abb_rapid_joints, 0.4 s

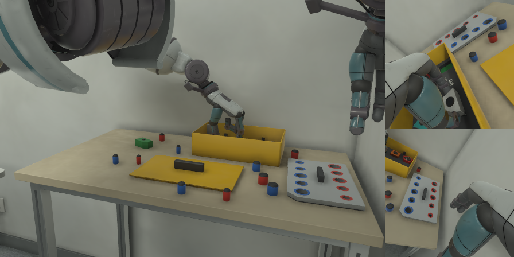R joints 39 147 -41 141 47 -5 82, 444 -464 237, 0 0 -100, 100 0 0, 119, tips 21 -14 152, 30 130 154, 6 130 155. L joints 129 30 -119 99 106 -28 -16, 713 -43 53, -1 -2 -100, -28 96 -1, 26, tips 21 -25 153, 22 -88 155, 9 -55 79. Torso joints 407. Base. Camera -178 -529 351, 79 56 -25, 58 -81 2
T_ROB_R: MoveAbsJ [39.2,147.0,-41.4,141.4,47.4,-4.6,81.8], vmax, fine, tool0;
T_ROB_R: g_MoveTo 119.0;
T_ROB_R: Set_thumb [21.3,-13.6,151.9];
T_ROB_R: Set_index [29.9,129.6,153.6];
T_ROB_R: Set_middle [5.7,130.3,154.5];
T_ROB_L: MoveAbsJ [128.8,30.5,-119.2,99.1,106.3,-27.8,-16.4], vmax, fine, tool0;
T_ROB_L: g_MoveTo 25.7;
T_ROB_L: Set_thumb [21.3,-25.4,153.0];
T_ROB_L: Set_index [22.1,-87.9,154.7];
T_ROB_L: Set_middle [8.9,-55.2,79.0];
Set_torso [407.0];
Set_base [0.0,0.0,0.0];

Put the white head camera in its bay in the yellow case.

T_ROB_L: MoveAbsJ [128.0,30.3,-119.4,98.8,105.4,-27.2,-16.2], vmax, fine, tool0;
T_ROB_L: g_MoveTo 10.2;
T_ROB_L: Set_thumb [22.3,-37.1,151.2];
T_ROB_L: Set_index [24.1,-76.4,152.8];
T_ROB_L: Set_middle [8.9,-55.2,78.9];
Set_base [-0.1,0.0,0.0];
